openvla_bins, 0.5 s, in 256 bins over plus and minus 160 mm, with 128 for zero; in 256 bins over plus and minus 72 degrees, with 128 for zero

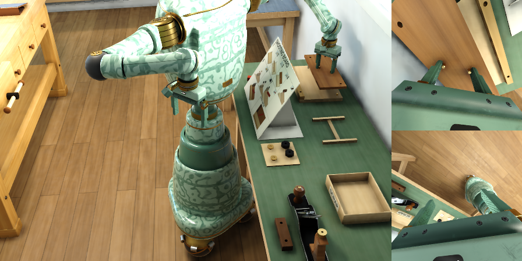R -20 -46 1510, 3 80 60, -79 -34 50, 110. L 608 -292 2113, 4 81 59, -72 -38 58, 67. Base. Camera 1157, -4 -80 -59

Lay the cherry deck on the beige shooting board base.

128 128 128 128 128 128 255 129 117 147 129 129 128 133 128 128 128
